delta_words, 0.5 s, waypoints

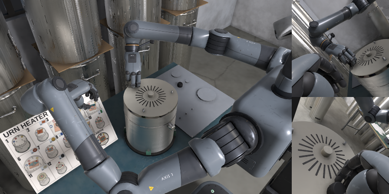R -42 706 805, -2 100 0, 1 0 -100, 25, tips 17 25 123, 25 67 124, 6 65 123, -13 40 61. L -197 619 599, 18 94 30, -49 35 -80, 20, tips 17 -29 123, 25 -65 125, 6 -65 124, -14 -66 121. Base. Camera 991, 0 70 71, 100 0 0

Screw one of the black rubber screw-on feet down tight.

R right 1 near 4 cw 33 tipright 1 close 18t504527491i499489498m500492497r500501497 L right 1 up 1 tipaway 0 open 1t500501500i500500500m500500500r500500500 B500500500
